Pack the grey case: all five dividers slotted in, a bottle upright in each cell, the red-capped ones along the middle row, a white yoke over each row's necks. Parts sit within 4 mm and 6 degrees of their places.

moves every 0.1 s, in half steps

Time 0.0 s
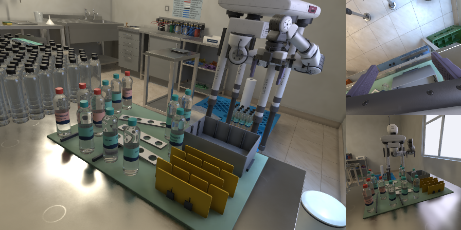C525 R608562493499600500571501430110e679544531

hold
B504499500
B513495500
B525491500
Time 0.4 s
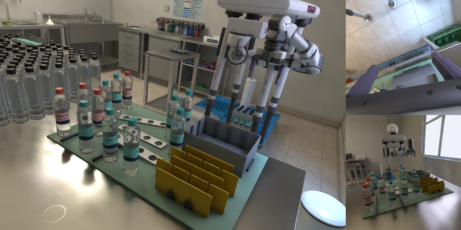C525 R605562491499600500571501430110e677544530

B536486500
B546483500
B553480501
B557479501
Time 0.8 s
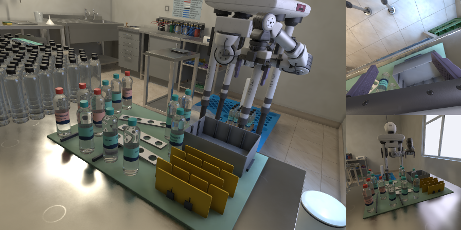C525 R585562482499600500571501430110e658544521

B558478500
B557479500
B552481501
B544484501
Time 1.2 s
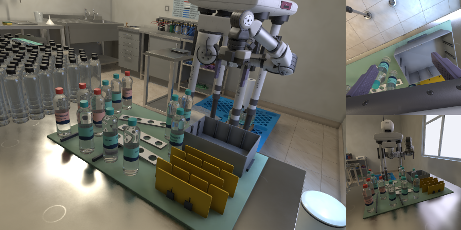C525 R561562471500600501571501430110e635544510

B534487500
B523491500
B511496500
hold
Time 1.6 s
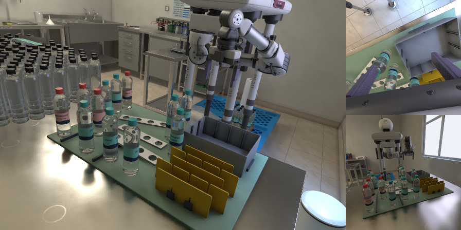C525 R553562467500600501571501430110e624544505

hold
hold
hold
hold
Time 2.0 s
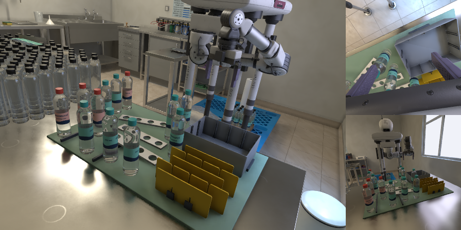C525 R554562467499600500571501430110e624544505

hold
R498502491500504500460e497492497
R493506479500512500460e497486495
R491512464500520500460e495472495
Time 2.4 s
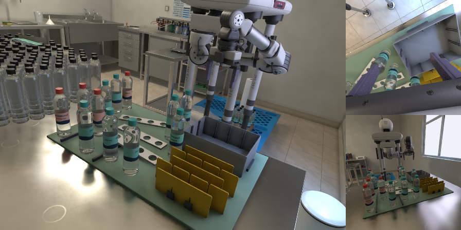C525 R553563464499600501567501426098e624543504

R488516453500526500460e490456491
R485518444500532500460e491452489
R482520439500534500460e486450484
R482522437500536500460e483452481
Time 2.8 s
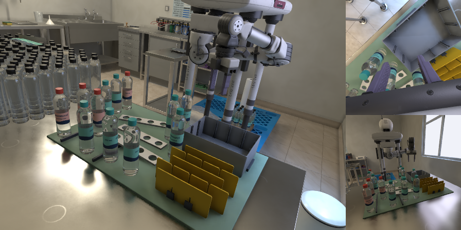C525 R549567451500600502548502412049e621533501

R485522436498536499472e478460475
R485524436498536501500e476482466
R482526437498534501500
R482528437500534500500
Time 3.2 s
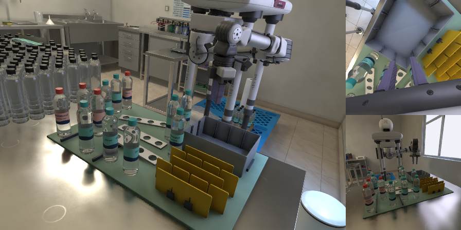C525 R546572438499600501523501403029e616529494

R482530437500536500500
R482532437498536499500
R484534439498534499500e470520458
R484534439500534500500e468516460
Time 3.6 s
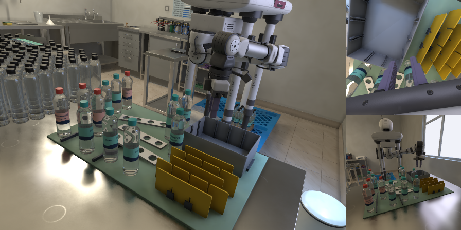C525 R542579424500600501496501400029e610534483

R482536437500536500500e466520459
R482538437498536499500e467526462
R482540437498534501500e467526464
R484542437499534502500e464522465
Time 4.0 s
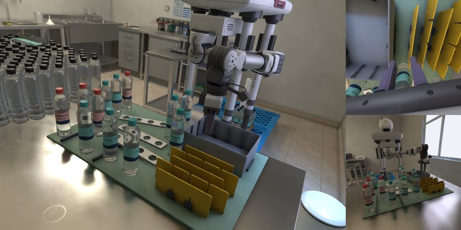C525 R539588410499600501470501405029e602539475

R484542439500534500500
R483540441498534499500
R484536448498530499500
R490528462500522500500
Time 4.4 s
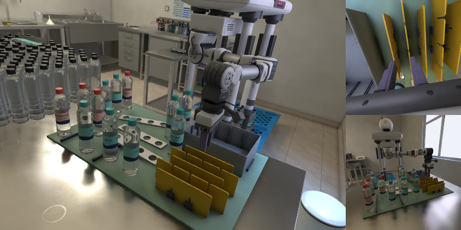C525 R535596398500600501448501414029e593543467

R493518473500514500500
hold
R499502498498502499500
hold
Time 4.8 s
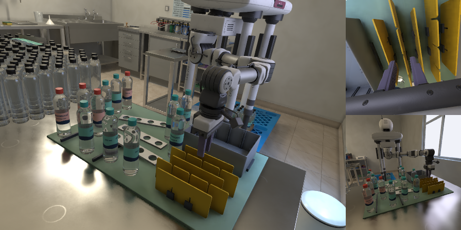C525 R535598395500600501444501417029e590545465

hold
R501512498499500502500
R503526497
R503538497498500501500e506516502
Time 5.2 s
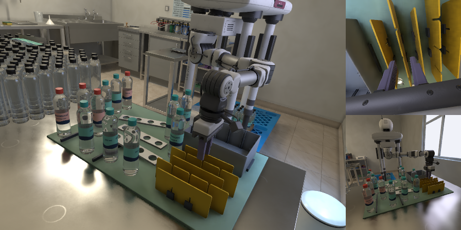C525 R535601395499600501444500417029e591546466

R503542497e505514504
R501542498
R500536500500500500472
R500522500
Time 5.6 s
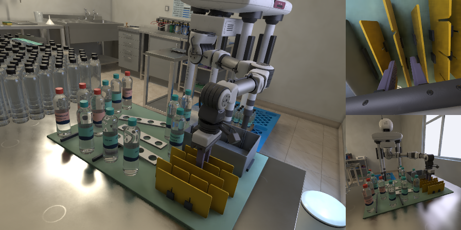C525 R535610395499600500444499417029e591550466

R500510500
hold
hold
hold
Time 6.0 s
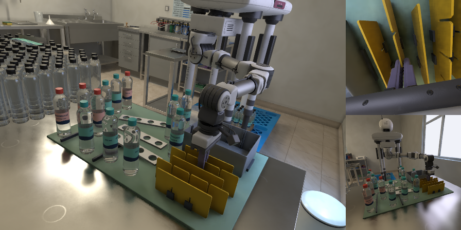C525 R535610395499600500444499417003e591551466

hold
hold
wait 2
Re499524502
Re498538501
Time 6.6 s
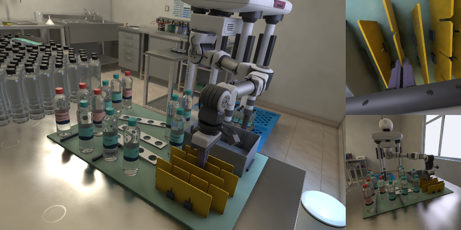C525 R535610395499600500444499417003e591553466

R500498500
R500484500
R502462501
R504438501
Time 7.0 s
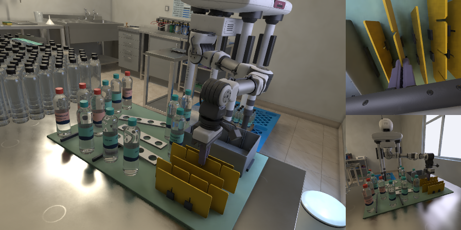C525 R536605395499600500444499417003e591554466

R510420503e506456502
R526414505
R547418511
R564434524
